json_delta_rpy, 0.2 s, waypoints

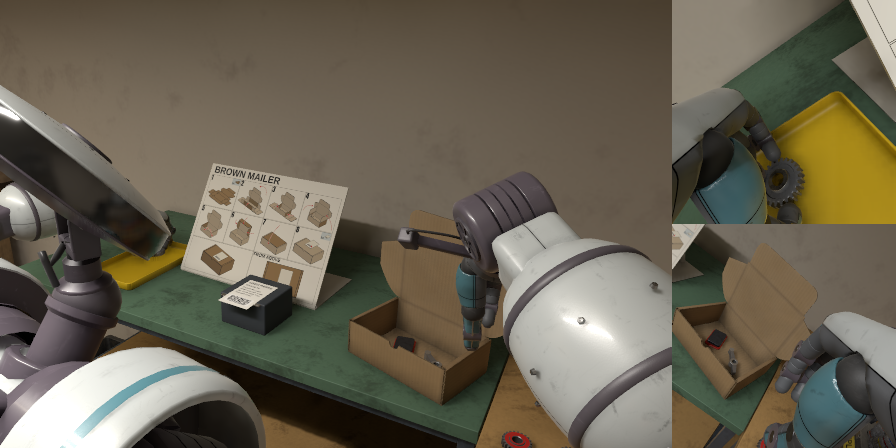R 554 -312 1086, 13 4 -99, 96 26 14, 36, tips 21 30 153, 30 86 155, 6 86 155. L 773 703 850, 2 -1 -100, -99 -15 -2, 32, tips 23 -21 138, 23 -94 140, 8 -54 93. Base. Camera -108 -528 1470, 77 53 -34, 58 -82 3

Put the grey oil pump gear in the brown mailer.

{"right": {"position": {"x": 1.6, "y": 1.2, "z": -0.4}, "rotation": {"roll": -0.1, "pitch": 0.1, "yaw": 0.0}, "thumb": {"thumb_x": -0.2, "thumb_y": -0.1, "thumb_z": -0.1}, "index": {"index_x": 0.0, "index_y": 0.0, "index_z": 0.2}, "middle": {"middle_x": 0.0, "middle_y": -0.4, "middle_z": 0.3}}, "left": {"position": {"x": 1.5, "y": 0.1, "z": -8.3}, "rotation": {"roll": -0.1, "pitch": 0.6, "yaw": -0.2}, "grip": 0.22, "thumb": {"thumb_x": 1.0, "thumb_y": -6.6, "thumb_z": -4.8}, "index": {"index_x": 0.5, "index_y": 1.1, "index_z": -2.8}, "middle": {"middle_x": 0.0, "middle_y": 0.0, "middle_z": -0.1}}}
